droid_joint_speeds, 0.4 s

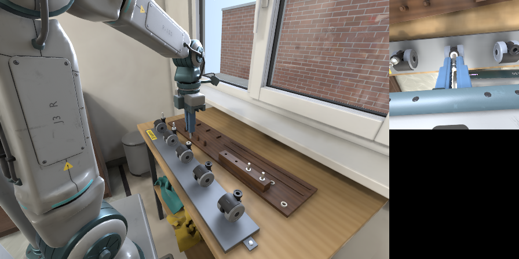R joints -29 1 6 115 0 65 31, 366 212 138, -1 0 -100, 6 -100 0, 7. Torso joints 287. Camera 161 -264 407, 37 80 -47, 90 -43 -3

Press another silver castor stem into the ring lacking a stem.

[-0.02, -0.02, 0.02, 0.08, 0.00, -0.06, 0.03, 1.00, 0.000]
